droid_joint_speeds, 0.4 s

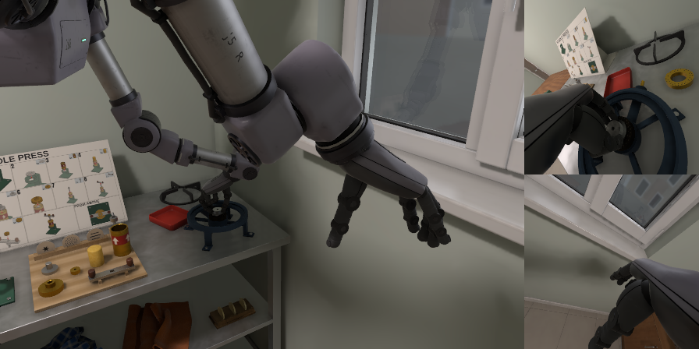R joints -46 118 119 14 -26 106, 487 -386 411, 0 0 -100, 100 0 0, 96, tips 15 -12 123, 26 105 124, 5 106 125, -16 106 122, -40 102 103. L joints 14 5 56 -10 -104 156, 341 384 87, 0 0 -100, 93 -38 0, 25, tips 15 -26 124, 22 -65 125, 5 -68 126, -12 -43 56, -28 -40 50. Torso joints 722. Base. Camera 253 -793 674, 19 91 -37, 98 -21 -1

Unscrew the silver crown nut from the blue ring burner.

[0.00, 0.00, 0.00, 0.00, 0.00, -0.01, 0.00, 0.000, 0.000, 0.000, 0.000, 0.000, 0.000, 0.000, 0.000, 0.000, 0.000, 0.000, 0.000, 0.000, 0.000, 0.000, -0.13, -0.07, 0.15, -0.34, 0.12, -0.45, 0.72, -0.004, 0.028, 0.005, 0.001, -0.017, 0.004, 0.000, -0.019, 0.005, 0.000, 0.000, 0.000, 0.000, 0.000, 0.000, 0.000, 0.000, 0.000, 0.000]
